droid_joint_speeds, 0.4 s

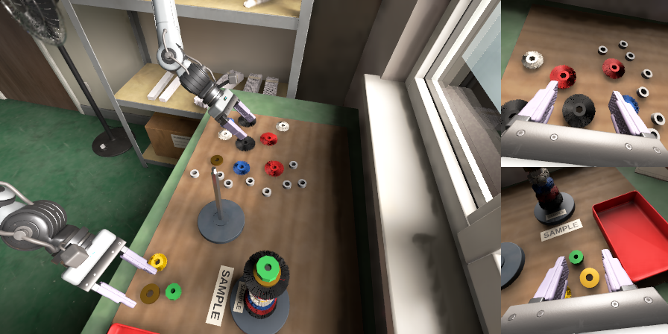R joints -2 32 -85 71 54 -22 -124, 276 -223 93, 77 0 -64, 0 -100 0, 53. L joints -16 33 -57 74 42 -11 -131, 283 294 93, 76 7 -64, 9 -100 0, 80. Torso joints 761. Base. Camera 516 -263 615, -23 60 -77, 92 38 2

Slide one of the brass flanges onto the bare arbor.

[0.00, 0.01, -0.01, 0.02, 0.01, -0.01, 0.00, 0.44, -0.01, 0.01, 0.01, 0.03, -0.01, -0.01, -0.01, 0.15, -0.082, 0.000, 0.000, 0.000]
